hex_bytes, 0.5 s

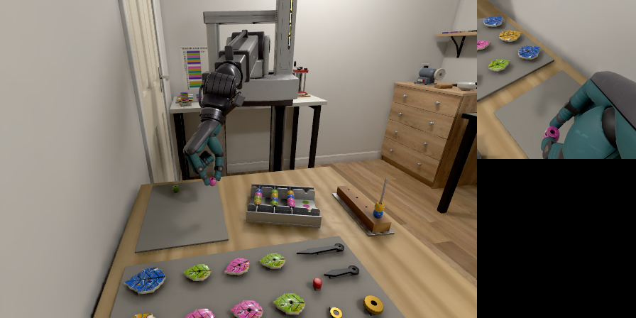R -67 278 527, 31 91 -26, -82 12 -57, 0, tips 15 37 121, 16 64 122, 7 32 74, -8 28 67, -17 30 58. Camera 372, -1 40 92, 100 2 0

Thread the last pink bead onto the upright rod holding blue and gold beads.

BF73AD8E17717CF9BFFF880080080080080080080180A7DD8018027F37FE80B7F4
